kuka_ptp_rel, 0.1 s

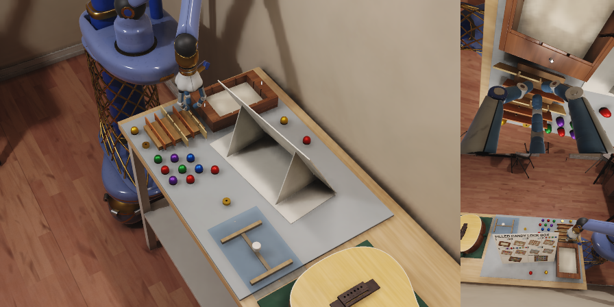R joints -55 41 -64 123 52 50 -31, 433 23 91, 0 0 -100, 98 -19 0, 17, tips 0 -17 147, 14 8 146, -14 8 146. Torso joints 533. Base. Camera 1756 -648 1441, -57 36 -73, 53 85 0

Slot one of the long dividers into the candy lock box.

PTP_REL {A1 -0.03, A2 1.04, A3 -0.09, A4 -0.23, A5 1.17, A6 0.12, A7 3.76}
GRIP(16.8)
